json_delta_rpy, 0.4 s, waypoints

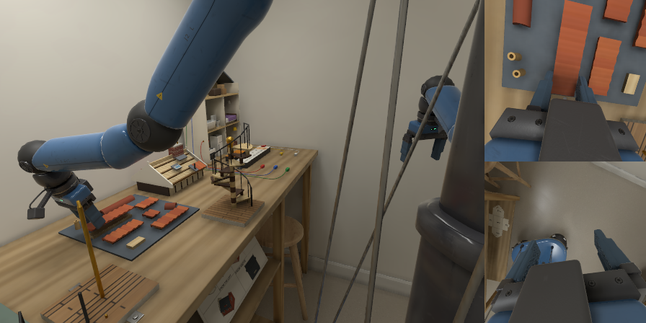R 462 -332 953, 16 -5 -99, -1 -100 5, 94. L 331 680 873, 32 -19 -93, -51 -86 -1, 41. Base. Camera -343 295 1235, 95 -5 -31, -6 -100 -4

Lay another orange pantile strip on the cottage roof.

{"right": {"position": {"x": -0.1, "y": -0.5, "z": -0.1}}, "left": {"position": {"x": 53.2, "y": -41.7, "z": 50.0}, "rotation": {"roll": 5.6, "pitch": -3.7, "yaw": -0.1}, "grip": 0.34}, "base": {"forward": 0.0, "left": 0.3, "turn_left": 0.0}}
